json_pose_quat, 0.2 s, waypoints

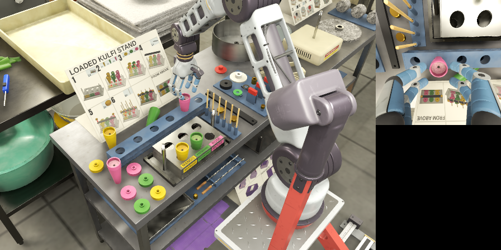R 795 -121 142, 0 1 -100, 0 100 1, 45, tips 18 -31 147, 18 31 147, -18 31 147, -18 -30 147. Camera 36 609 992, 51 -50 -70, -70 -72 0
{"arm": {"position": [0.795, -0.121, 0.142], "rotation": [0.000, -0.001, 1.000, 0.003], "gripper": 0.045, "thumb": [0.018, -0.031, 0.147], "index": [0.018, 0.031, 0.147], "middle": [-0.018, 0.031, 0.147], "ring": [-0.018, -0.030, 0.147]}}

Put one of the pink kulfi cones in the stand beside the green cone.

{"arm": {"position": [0.794, -0.121, 0.124], "gripper": 0.046}}
